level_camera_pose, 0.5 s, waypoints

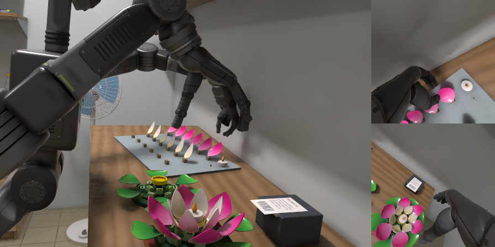R 50 123 610, 0 100 0, 97 0 25, 96, tips 15 -12 123, 21 106 124, 4 106 125, -13 107 122, -28 104 102. L 168 301 1323, -30 94 -15, -86 -34 -38, 22, tips 15 -28 124, 24 -65 125, 6 -65 125, -10 -40 66, -22 -39 59. Base. Camera 425, 1 21 98, 100 -6 0
R512531403500600500597500525096t500500500i500500500m500500500r500500500l500500500 L542575581470594485414466462022t500500500i500500500m500500500r500500500l500500500 B500500500

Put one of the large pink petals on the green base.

L541589580469594484416466458022l500500499
